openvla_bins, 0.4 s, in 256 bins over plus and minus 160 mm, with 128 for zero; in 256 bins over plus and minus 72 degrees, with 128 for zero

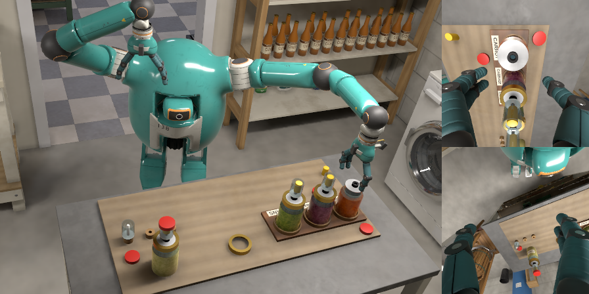R -252 -224 1610, -10 77 63, 99 6 8, 126, tips 0 -75 146, 12 74 147, -12 74 147. L 431 94 1636, -11 77 63, 31 63 -72, 90, tips 0 54 145, 12 -53 146, -12 -53 146. Base. Camera 1259, 10 -77 -63

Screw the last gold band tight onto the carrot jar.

128 128 128 128 128 128 255 128 128 128 128 128 128 128 128 128 72 113 81 129 116 118 184 128 128 128 128 128 128 128 128 128 128 128 128
